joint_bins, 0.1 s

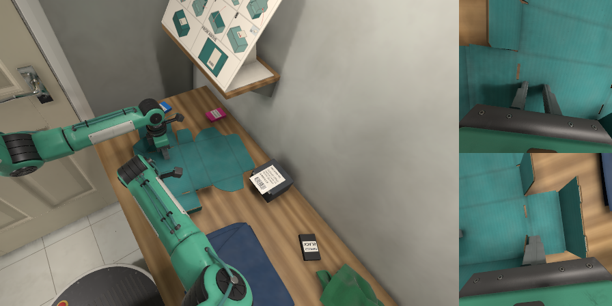R joints 50 -3 -97 79 33 -85 107, 461 129 53, 30 -9 -95, -28 -96 1, 0. L joints 14 21 -12 81 32 -88 -10, 560 309 18, 4 -17 -98, -31 -94 15, 29. Torso joints 831. Base. Camera 330 -204 803, 46 37 -81, 75 -64 13

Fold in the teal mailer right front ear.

131 133 133 135 135 125 125 32 128 128 128 127 128 128 128 70 129 128 128 128
